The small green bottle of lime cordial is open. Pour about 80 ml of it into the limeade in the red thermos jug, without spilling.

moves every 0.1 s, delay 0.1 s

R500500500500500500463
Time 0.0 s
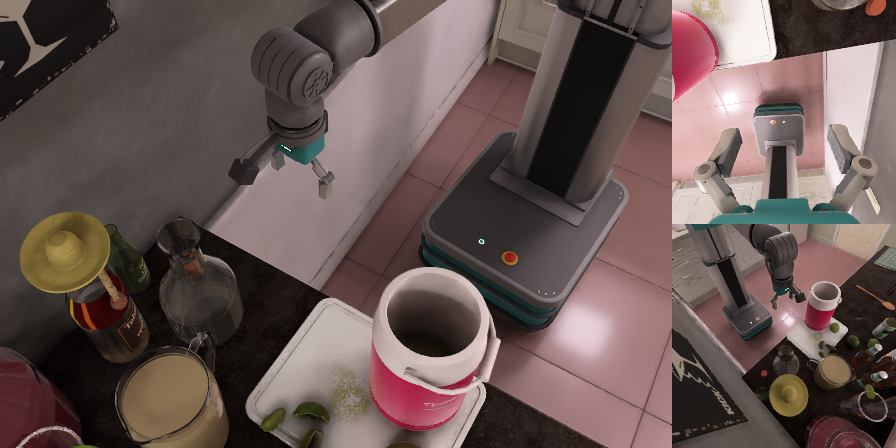C555 R488664380500600500422500562070e505615398

R497500500499501501500
R491500500498502503500
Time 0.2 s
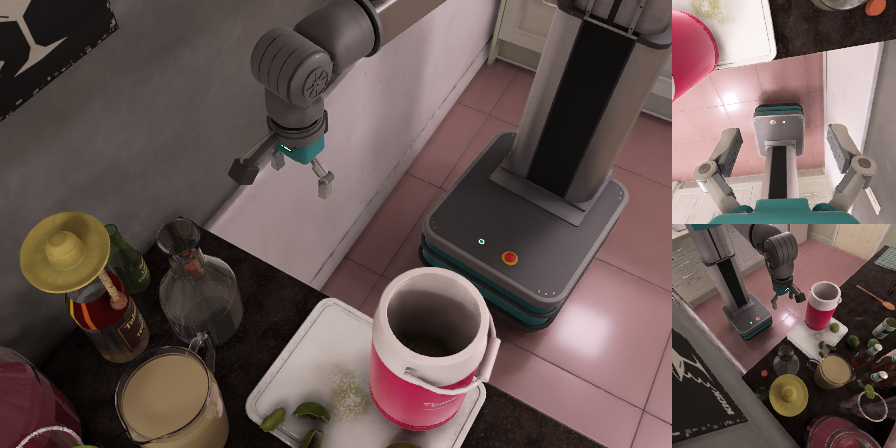C555 R488664379500600499422500563065e505615399

R480499501495503506500
R469498502492505509500
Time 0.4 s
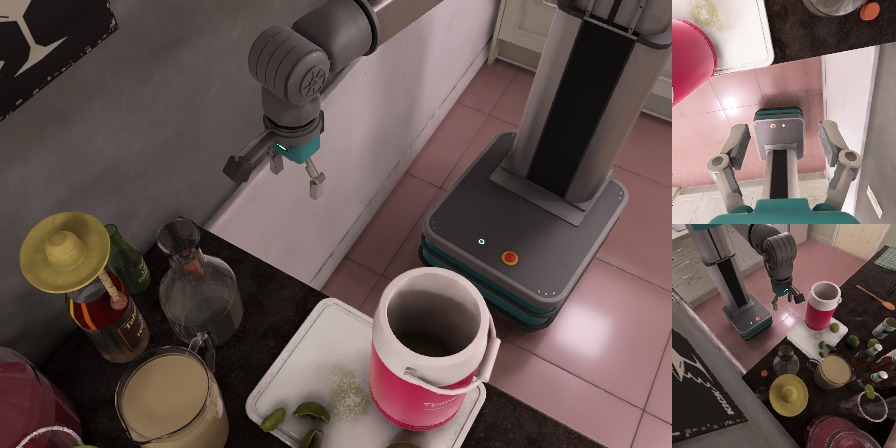C555 R484664379495600496423499564049e503615400

R461497504491507512500
R458495504490507513500
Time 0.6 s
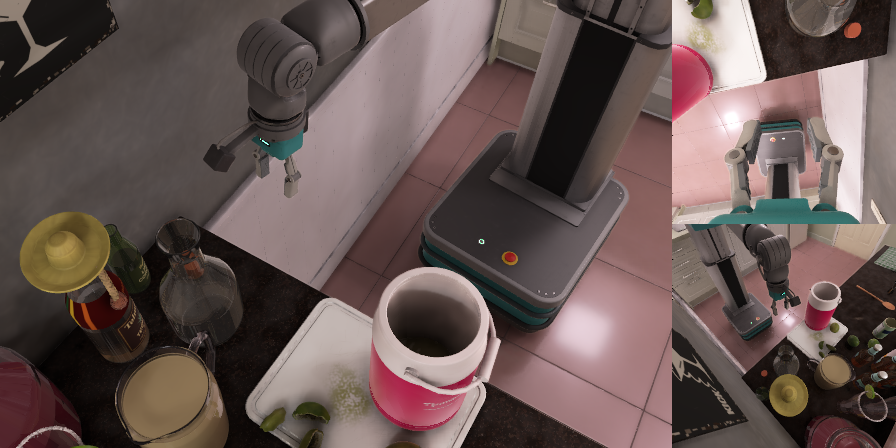C555 R475663380486599490427497568033e499615403

R458493504490507513500
R458491505489508513500
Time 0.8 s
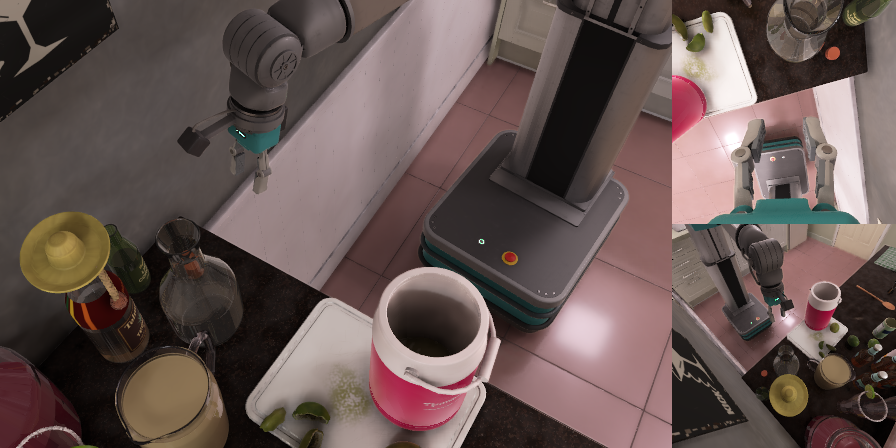C555 R466662381477596483431496572033e495615407

R458489506489508514500
R457487508490507514500
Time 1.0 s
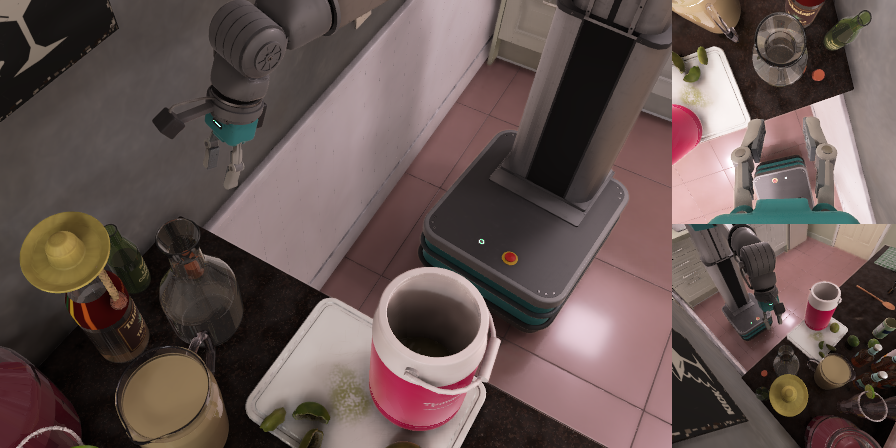C555 R456660382466591477436495577033e492615411

R458486509490507513500
R458485510490508513500
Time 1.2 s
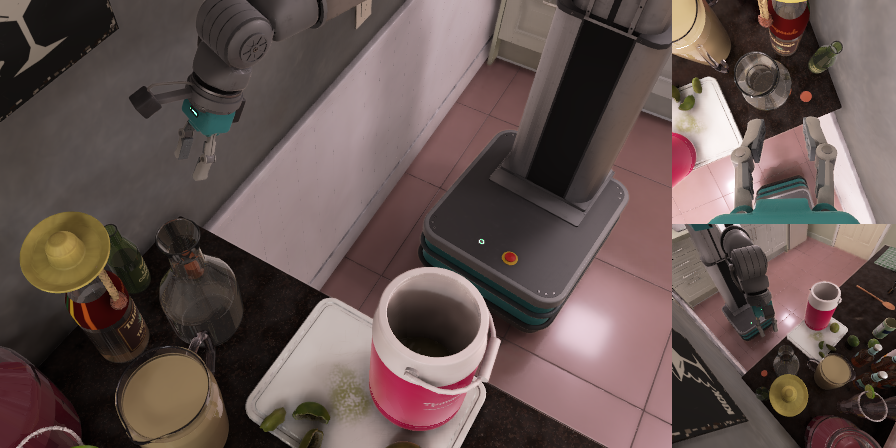C555 R447657384456586473441495580033e487615414

R459483511489508513500
R460481512489507513500
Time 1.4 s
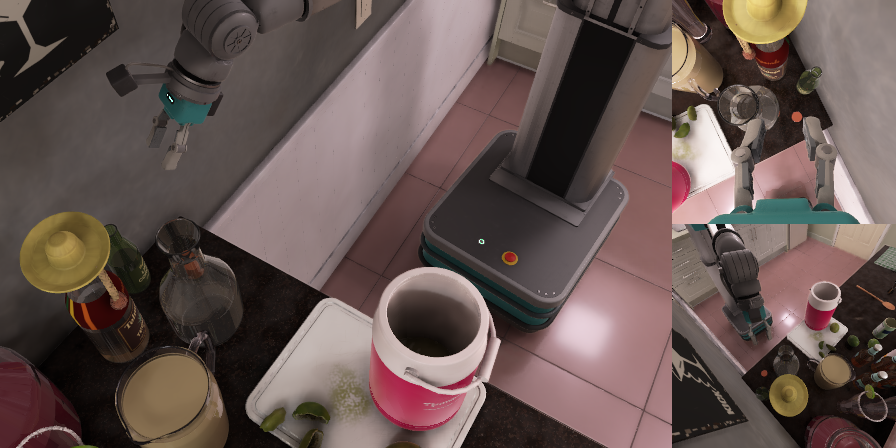C555 R438653386446578469446497584033e483615418

R463482513491507513500
R469483512492506511500
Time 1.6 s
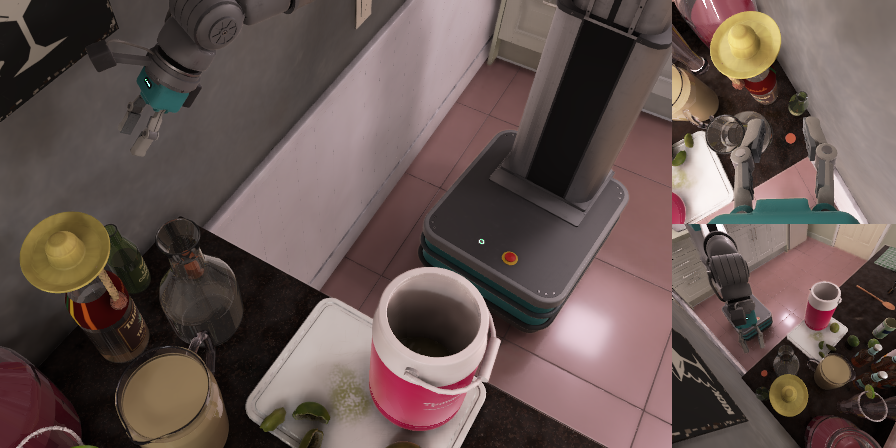C555 R429649389437571467451498587033e480615421

R476486510493505509500
R485490507496503506500
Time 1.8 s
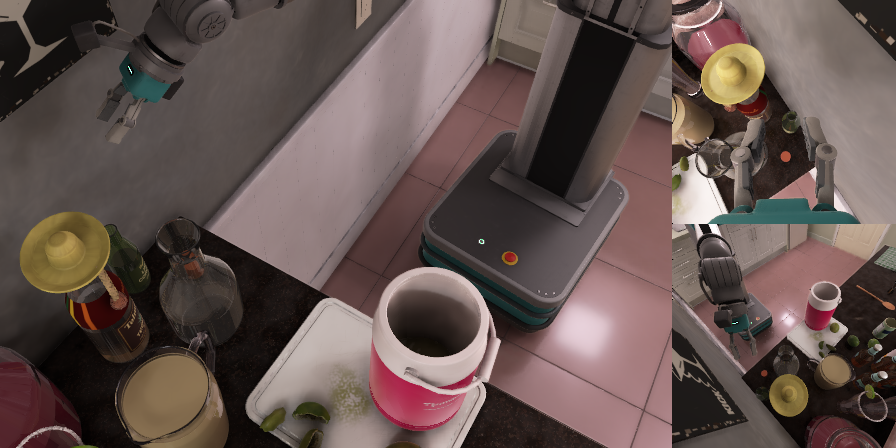C555 R424646392432564466455500589033e477615424

R493495503498502503500
R498498501
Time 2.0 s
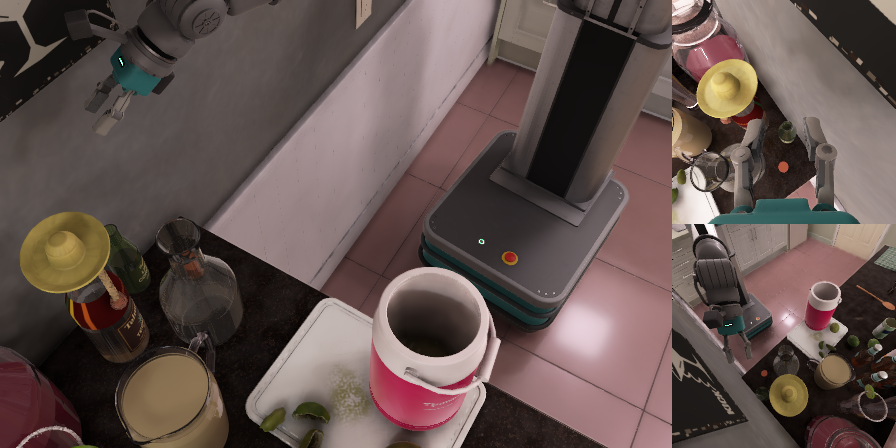C555 R422645392430562465456500590033e476615425

hold
hold
hold
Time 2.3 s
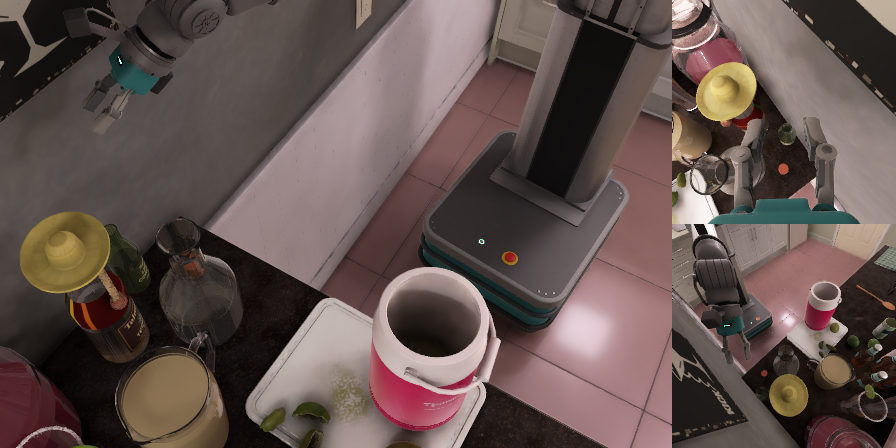C555 R422645393429562466456500590033e476615425

R500502500
R500507500e500507500
R500512500e500512500
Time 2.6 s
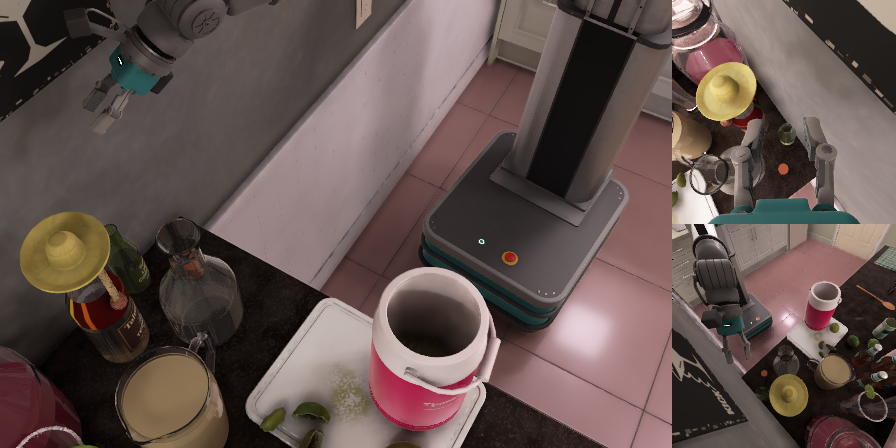C555 R422646393429562466456500590033e476616425

R500516500e500517500
R500520500e499519500
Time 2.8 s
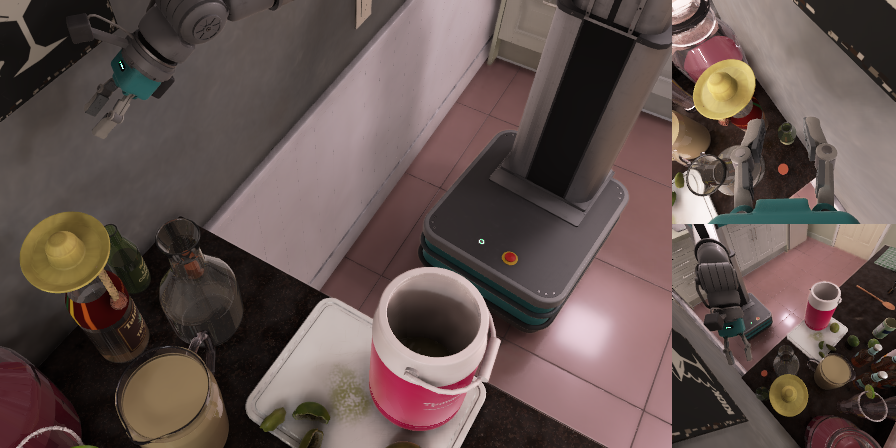C555 R422649393429562466456500590033e476620425

R500524500e499521500
R500528500e498522499
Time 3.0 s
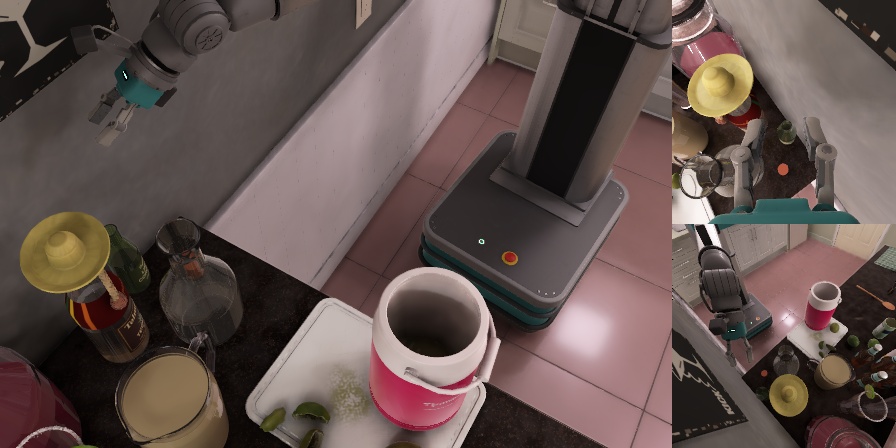C555 R422654393429562466456500590033e476625424

R500527500e498522500
R500526500e499521500
